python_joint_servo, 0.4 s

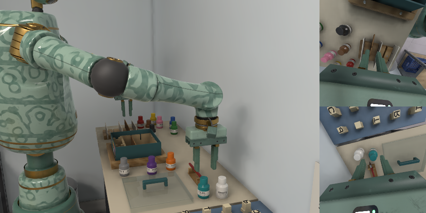R joints 74 53 -85 72 -125 90 -98, 517 -415 907, -1 0 -100, -100 0 1, 42. L joints 51 47 -65 119 100 -117 13, 378 203 920, 0 -1 -100, -100 0 0, 20. Torso joints 388. Base. Camera 181 -1192 1299, 24 94 -24, 97 -25 -2
right.servo_j([1.287, 0.933, -1.484, 1.248, -2.176, 1.563, -1.705])
right.gripper.move(0.042)
left.servo_j([0.887, 0.817, -1.130, 2.070, 1.739, -2.039, 0.222])
left.gripper.move(0.020)
torso.move(0.388)
base.move(0.000, 0.000, 0.000)

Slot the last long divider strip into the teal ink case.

right.servo_j([1.289, 0.934, -1.484, 1.249, -2.177, 1.564, -1.704])
left.servo_j([0.777, 0.914, -1.050, 2.034, 1.660, -1.939, 0.033])
